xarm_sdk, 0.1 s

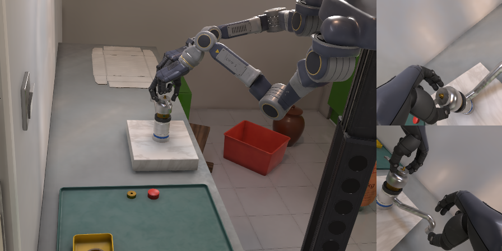R 548 -210 208, 27 21 -94, 74 58 34, 46, tips 15 16 124, 24 77 126, 6 78 126, -10 40 67, -22 40 59. L 534 -36 213, 0 0 -100, -95 -30 0, 42, tips 15 -18 124, 23 -75 126, 7 -75 125, -10 -41 64, -22 -39 58. Base. Camera 375 1434 884, 4 -89 -46, -99 -11 11
right.set_servo_cartesian([548.1, -209.7, 207.7, 160.0, 0.0, 127.8])
right.set_gripper_position(407)
right.move_thumb(15.3, 16.4, 124.4)
right.move_index(23.6, 77.0, 125.6)
right.move_middle(6.2, 77.5, 125.5)
right.move_ring(-9.7, 40.2, 66.5)
right.move_little(-21.7, 39.6, 59.4)
left.set_servo_cartesian([534.4, -36.4, 212.6, 179.8, 0.2, -72.6])
left.set_gripper_position(371)
left.move_thumb(14.7, -18.2, 124.3)
left.move_index(23.4, -75.4, 125.7)
left.move_middle(6.6, -74.9, 125.0)
left.move_ring(-9.7, -40.8, 63.6)
left.move_little(-21.6, -39.0, 58.0)
base.move(0.0, 0.0, 0.0)

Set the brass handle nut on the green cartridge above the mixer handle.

right.set_servo_cartesian([548.2, -209.7, 207.5, 160.0, 0.0, 127.8])
right.set_gripper_position(408)
right.move_thumb(15.3, 16.2, 124.4)
right.move_index(24.1, 76.8, 125.6)
right.move_middle(6.2, 77.9, 125.9)
right.move_ring(-9.8, 40.9, 66.0)
right.move_little(-21.5, 39.6, 59.5)
left.set_servo_cartesian([533.9, -35.9, 227.9, 179.8, 0.2, -72.6])
left.set_gripper_position(373)
left.move_thumb(14.8, -18.8, 124.3)
left.move_index(23.7, -75.1, 125.7)
left.move_middle(6.6, -75.0, 124.9)
left.move_ring(-9.7, -40.8, 65.6)
left.move_little(-20.6, -39.0, 60.0)
base.move(0.0, -0.1, 0.0)
